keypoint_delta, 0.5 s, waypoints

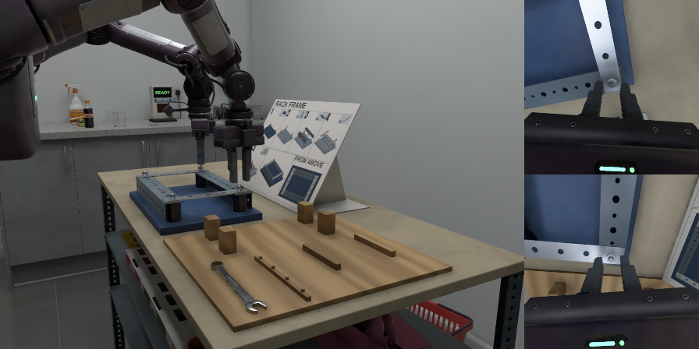R -53 208 978, 0 100 0, 80 0 60, 24. L -180 210 1228, 0 100 0, -16 0 99, 24. Base. Camera 309, 0 20 98, 100 1 0

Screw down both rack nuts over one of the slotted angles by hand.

R499513501 L499512500 B500500500
